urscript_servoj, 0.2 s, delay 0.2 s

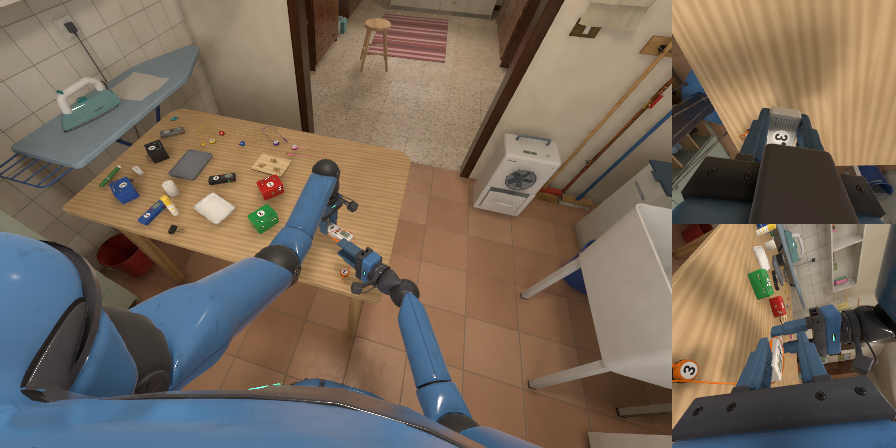R joints -21 1 82 86 -38 6, 523 98 138, 51 85 -15, 19 6 98, 34. L joints -4 37 56 2 -99 69, 620 171 97, -11 -3 -99, 90 -42 -8, 37. Torso joints 747. Base. Camera 101 18 863, 57 14 -81, 24 -97 0
servoj([-0.3628, 0.0120, 1.4285, 1.5002, -0.6579, 0.1056]) # right
rq_move(163) # right
servoj([-0.0660, 0.6390, 0.9750, 0.0418, -1.7203, 1.2096]) # left
rq_move(154) # left
set_torso([0.747])
set_base([0.000, 0.000, 0.0000])

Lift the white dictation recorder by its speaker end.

servoj([-0.3754, 0.0229, 1.4108, 1.5195, -0.6376, 0.0958]) # right
servoj([-0.0240, 0.7178, 0.8930, 0.0420, -1.7880, 1.0539]) # left
rq_move(181) # left
set_base([0.000, 0.000, -0.0002])
